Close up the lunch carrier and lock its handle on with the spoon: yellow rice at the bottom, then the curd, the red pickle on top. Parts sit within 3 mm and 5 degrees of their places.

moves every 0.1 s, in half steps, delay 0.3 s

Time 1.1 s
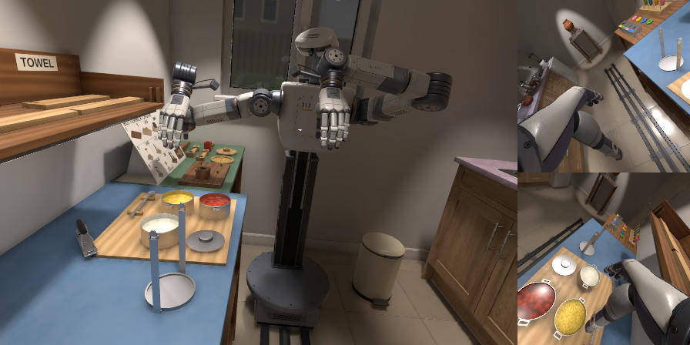C520 R444554465500600500496500400096t515488623i521606624m504606625r487607622l472604602e425552554 L547538437500600500503500600096t515512623i521394624m504394625r487393622l472396602e631502466

hold
B501500504
B502500513
B505500526
B507500540
B510499552
B511499561
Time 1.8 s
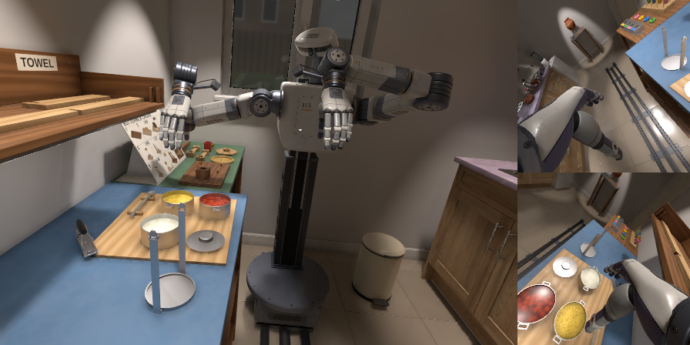C520 R446554462500600500499500400096t515488623i521606624m504606625r487607622l472604602e425552551 L550538436500600500501500600096t515512623i521394624m504394625r487393622l472396602e632502467

B513499568
B513498573
B514497575
B513496574
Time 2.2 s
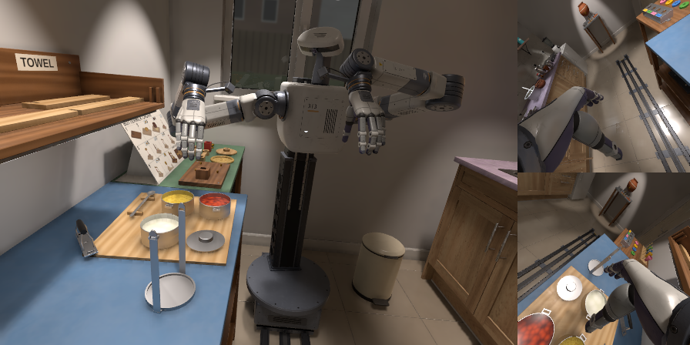C520 R465554439500600500515500401096t515488623i521606624m504606625r487607622l472604602e428552527 L571538431500600500485500599096t515512623i521394624m504394625r487393622l472396602e646502474

B513495572
B512495568
B510495561
B508496552
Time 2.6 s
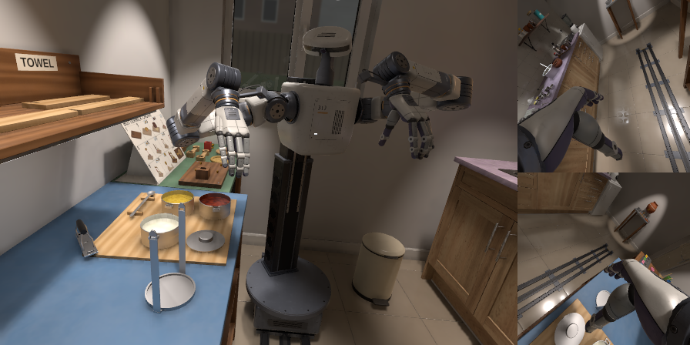C520 R494554414500600500537500407096t515488623i521606624m504606625r487607622l472604602e439552492 L600538430500600500463500593096t515512623i521394624m504394625r487393622l472396602e663503488

B506496540
B504497528
B502499515
hold
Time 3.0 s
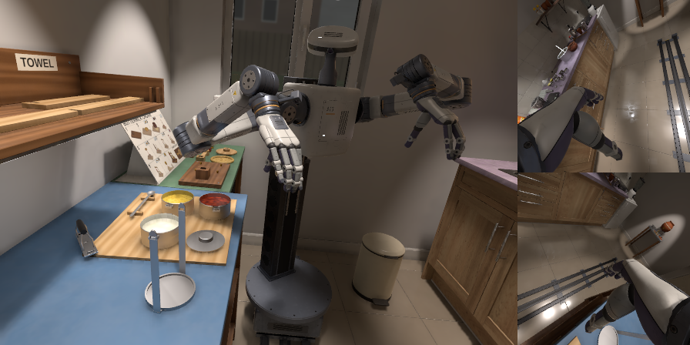C520 R520554400500600500553501415096t515488623i521606624m504606625r487607622l472604602e453552465 L621538433500600500447500585096t515512623i521394624m504394625r487393622l472396602e673503503

hold
hold
hold
hold
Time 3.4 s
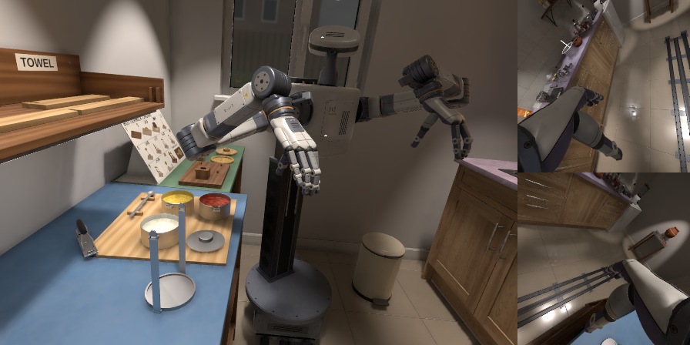C520 R526554397500600500556500417096t515488623i521606624m504606625r487607622l472604602e458552458 L626538435500600500444500583096t515512623i521394624m504394625r487393622l472396602e676503508

hold
R500494500e500494500 L500494500e500494500
R500482500e500482500 L500482500e500484500
R500470500e500470500 L500468500e500470500
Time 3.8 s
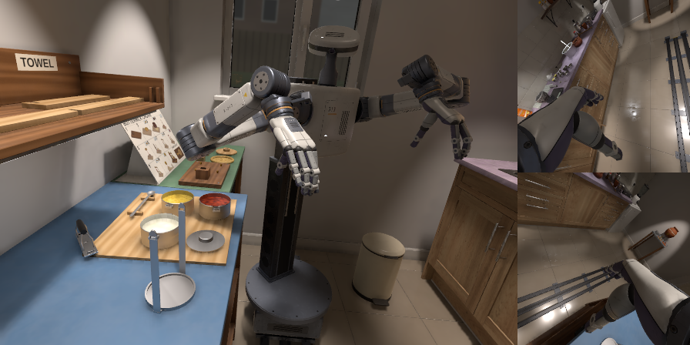C520 R525554397500600500556500417096t515488623i521606624m504606625r487607622l472604602e458552458 L625538435500600500444500583096t515512623i521394624m504394625r487393622l472396602e676502508

R500458500e500460500 L500458500e500460500
R500448500e500450498 L500448502e500452500
R500440500e499444498 L500442500e498446501
R500446500e499448498 L500448500e498450501
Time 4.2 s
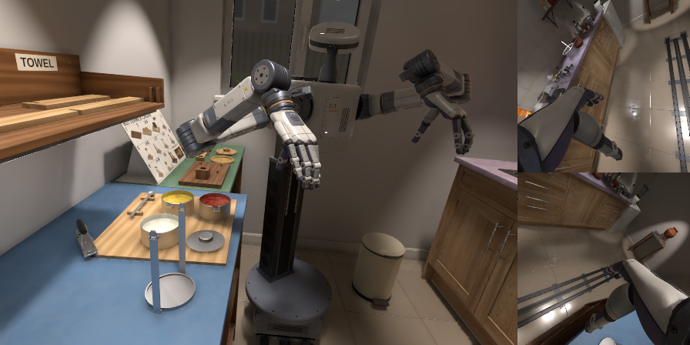C520 R525550397500600500556500417096t515488623i521606624m504606625r487607622l472604602e458549458 L625534435500600500444500583096t515512623i521394624m504394625r487393622l472396602e676499508

R500456500e500456500 L500458500e500458500
R500458500e500458502 L500458500e500458500
R500458500e500456500 L500456500e500456500
R500458500e500458500 L500456500e500456500
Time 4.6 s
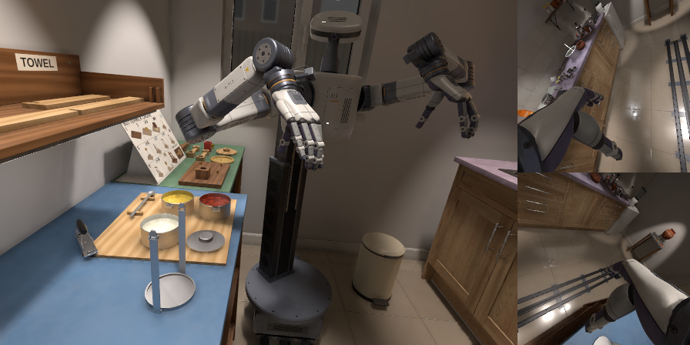C520 R525539397500600500556500417096t515488623i521606624m504606625r487607622l472604602e457539457 L625523435500600500444500583096t515512623i521394624m504394625r487393622l472396602e675490508

R500460500e500460500 L500460500e500458500
R500460500e500460500 L500462500e500460500
R500462500e500462500 L500462500e500462500
R500462500e500462500 L500462500e500462500
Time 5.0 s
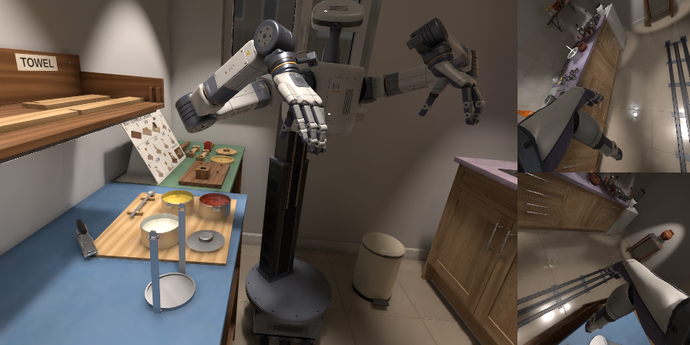C520 R525530397500600500556500417096t515488623i521606624m504606625r487607622l472604602e457530457 L625514435500600500444500583096t515512623i521394624m504394625r487393622l472396602e675481508

R500462500e500462500 L500460500e500462500
R500460500e500460500 L500460500e500460500
R500460500e500460500 L500462500e500460500
R500462500e500460500 L500462500e500460500
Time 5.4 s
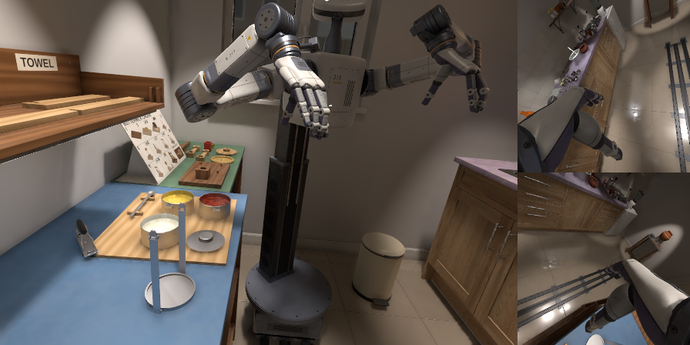C520 R525523397500600500556500417096t515488623i521606624m504606625r487607622l472604602e457523457 L625507435500600500444500583096t515512623i521394624m504394625r487393622l472396602e675473508

R500462500e500462500 L500462500e500462500
R500462500e500462500 L500462500e500462500
R500466500e501466502 L500468500e502464499
R500478500e501476504 L500478500e502472499
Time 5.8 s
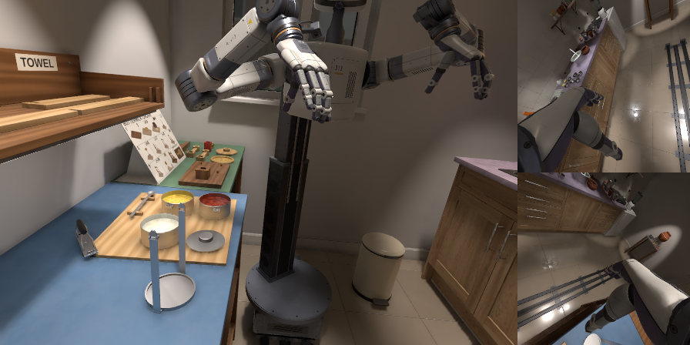C520 R525515397500600500556500417096t515488623i521606624m504606625r487607622l472604602e457515457 L625499435500600500444500583096t515512623i521394624m504394625r487393622l472396602e675465508

Re501488504
hold
R500500500
hold
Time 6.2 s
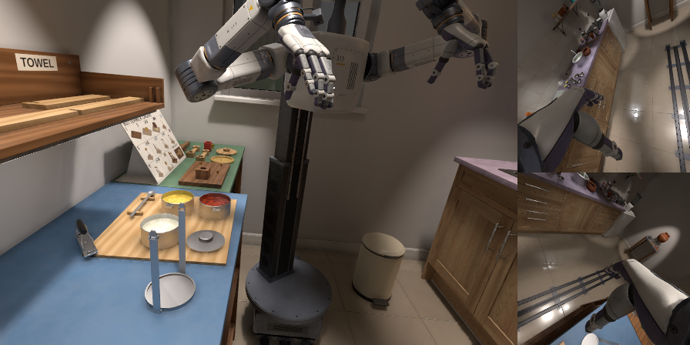C520 R525509397500600500556500417096t515488623i521606624m504606625r487607622l472604602e458508458 L625493435500600500444500583096t515512623i521394624m504394625r487393622l472396602e676458508

hold
hold
Rt500498500i500503499m500501500
Rt500492496i500510495m500506497r500503499l500501499
Rt500484491i500516491m500511493r500509495l499506496
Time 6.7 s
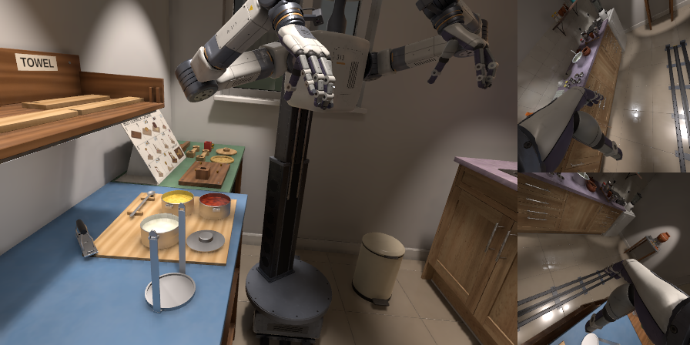C520 R525509397500600500556500417096t515488623i521606624m504606625r487607622l472604602e458508458 L625494435500600500444500583096t515512623i521394624m504394625r487393622l472396602e676458508

Rt503480486i500522485m500518487r500518488l498513490
Rt502483487i500517486m500518486r500519486l498516486
Rt500490492i500511490l498515485
Rt496497496i500504494m500506495r500508493
Rt498499499i500502497l499506493
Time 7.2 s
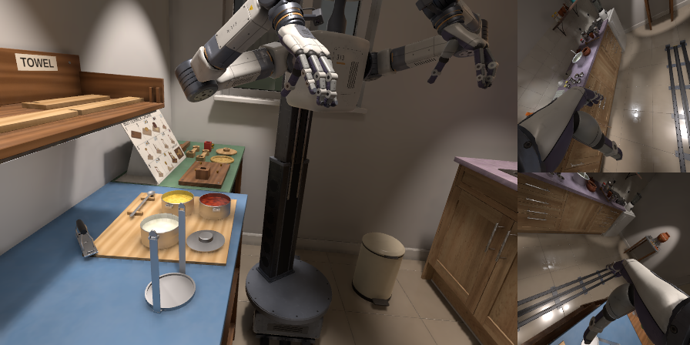C520 R525509397500600500556500417096t516473615i521619618m504617618r487616617l471610599e458508458 L625494435500600500444500583096t515512623i521394624m504394625r487393622l472396602e676458508

Rt500502501i500496502m500498502r500497502l501499501
R491506502500506500500t501509508i500486511m500488510r500488510l502495506
R480516505500512500500t500512509i500487510
R465528510500522500500t500511508i500494504m500492506r500495504l501495505
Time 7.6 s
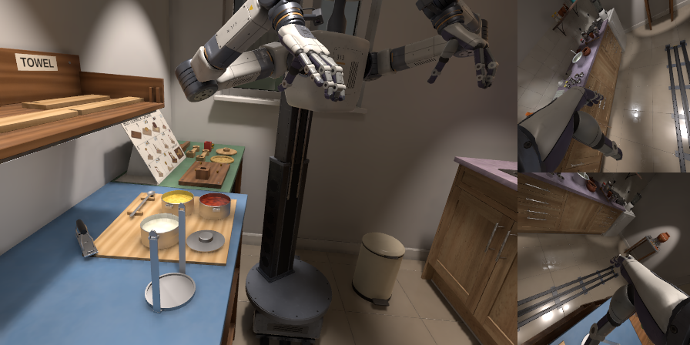C520 R525509397500600500556500417096t514464607i521630608m504630608r487630605l470623586e458508458 L625493435500600500444500583096t515512623i521394624m504394625r487393622l472396602e676458508

R451538515498530501500i500498501r500496503l500496504
R440546516498536501500t500502501i500494502m500498500
R436552517500540502500t500495497i500498502m500498502
R434552519500542502500t500498499
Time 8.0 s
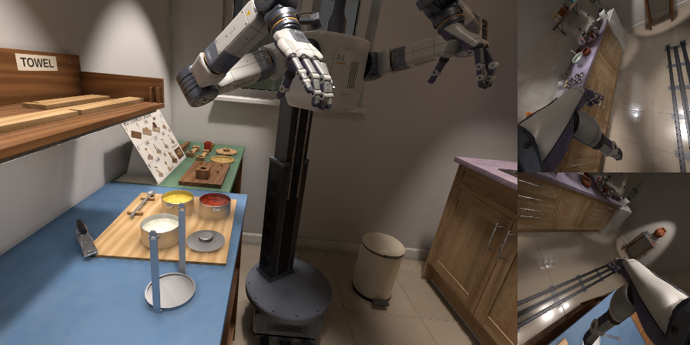C520 R522512398500600500549500413096t515475615i521617617m504619618r487620614l472617592e458513460 L625494435500600500444500583096t515512623i521394624m504394625r487393622l472396602e676458508

R436550519500540502500t500501501m500499501
R436550517500540502500t500511505i500495502m500497501
R436552517500542502500t500501500i500500499m500499500
R436552519499542504500t500499500i500501499m500501500
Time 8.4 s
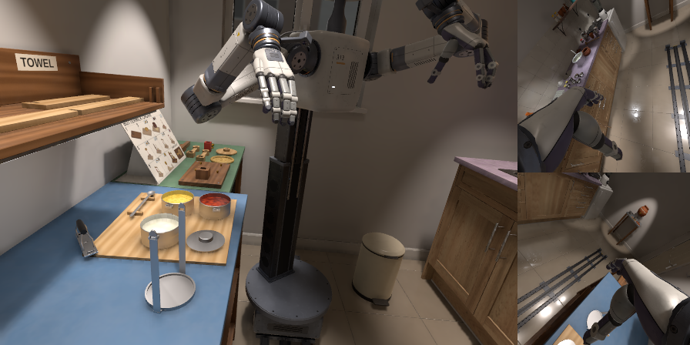C520 R510522402499600499525499403096t515474615i521616618m504617619r487617616l472614595e459526471 L625493435500600500444500583096t515512623i521394624m504394625r487393622l472396602e676458508

R436552519499540504500t500497499
R437550522498540501500
R439552524498540501500
R442552527498540501500e512524562
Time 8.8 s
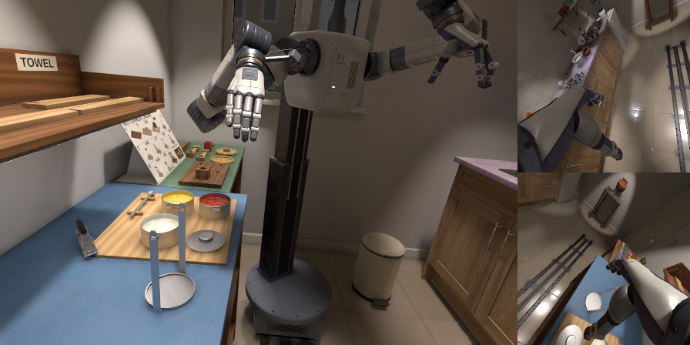C520 R497532405498600499497499400096t515479618i521615618m504616620r487617616l472614595e461535483 L625493435500600500444500583096t515512623i521394624m504394625r487393622l472396602e676458508

R443552530500542502500
R445550532500540502500
R444552534500540502500
R448552537500540502500
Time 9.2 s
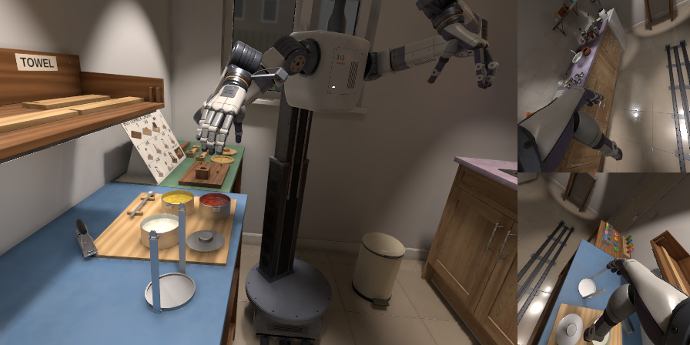C520 R485542410497600498470497405096t515478618i521616618m504617620r487617616l472614595e464542496 L625494435500600500444500583096t515512623i521394624m504394625r487393622l472396602e676458508

R449552539498542501500
R453550542498540501500
R454550546500540502500
R455550549500540502500e527514550
